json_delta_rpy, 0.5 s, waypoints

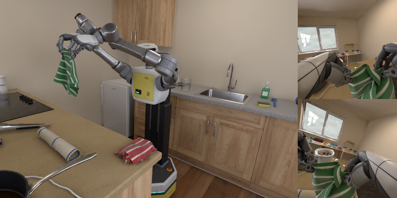R 696 -123 1352, 40 16 -90, 88 -34 33, 0, tips 18 44 132, 24 59 134, 7 60 134, -11 57 132. L 714 -10 1352, 25 -57 -78, -95 0 -31, 0, tips 17 -42 135, 26 -54 136, 6 -52 136, -11 -52 132. Base. Camera 1231 890 1400, -77 -58 -28, -61 79 4

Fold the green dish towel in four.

{"right": {"position": {"x": -0.1, "y": -0.1, "z": 0.0}, "thumb": {"thumb_x": 0.0, "thumb_y": 8.2, "thumb_z": -3.0}, "index": {"index_x": -0.1, "index_y": -4.7, "index_z": -1.4}, "middle": {"middle_x": -0.2, "middle_y": -1.5, "middle_z": -0.9}, "ring": {"ring_x": 0.0, "ring_y": -0.1, "ring_z": 0.0}}, "left": {"position": {"x": 0.0, "y": 0.1, "z": 0.1}, "grip": 0.01, "thumb": {"thumb_x": 2.0, "thumb_y": -17.9, "thumb_z": -6.9}, "index": {"index_x": -3.1, "index_y": 10.8, "index_z": -4.0}, "middle": {"middle_x": -0.3, "middle_y": 5.4, "middle_z": -2.7}, "ring": {"ring_x": 0.0, "ring_y": 0.1, "ring_z": 0.0}}, "base": {"forward": -0.1, "left": -0.1, "turn_left": 0.0}}
